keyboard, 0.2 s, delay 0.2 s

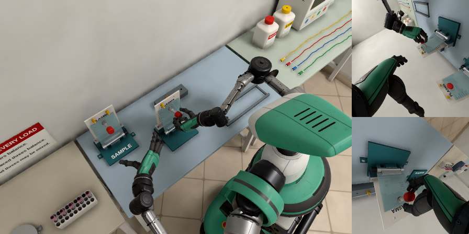R -13 1010 637, -60 24 76, -45 69 -57, 36, tips 15 21 124, 23 72 126, 6 72 125, -10 41 66, -22 39 60. L -161 874 409, -60 25 76, -78 -1 -62, 96, tips 15 27 114, 21 -121 115, 4 -122 115, -13 -122 112, -28 -117 92. Base. Camera 1201, -2 85 53, 100 3 0

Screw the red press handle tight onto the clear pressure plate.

R> d1 l1
